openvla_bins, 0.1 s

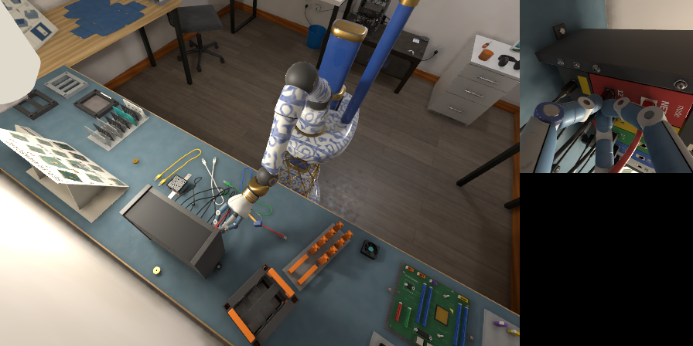R -143 196 835, -67 74 7, -59 -48 -65, 1, tips 0 -13 147, 2 1 144, -9 2 146. Base. Camera 953, 7 -52 -85

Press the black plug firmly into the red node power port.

129 127 129 128 128 128 0 128 128 128 128 128 128 128 128 128 128 128 128
